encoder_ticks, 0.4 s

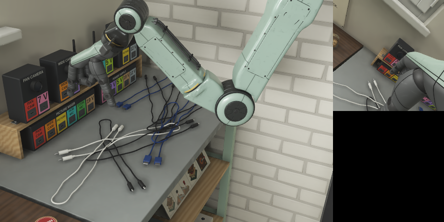R joints -26 16 121 -16 -102 18, 570 201 234, 0 0 -100, 100 0 0, 80, tips 20 -13 147, 20 121 150, 8 52 90, -14 48 80. Torso joints 725. Base. Camera -47 1004 707, 39 -80 -46, -90 -45 2
1749,2230,3426,1868,882,2253,80,20,-13,147,20,121,150,8,52,90,-14,48,80,725,0,0,2048

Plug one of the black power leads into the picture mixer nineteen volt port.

1749,2229,3425,1868,883,2253,81,19,-13,148,20,125,148,8,53,90,-14,49,80,683,0,0,2048
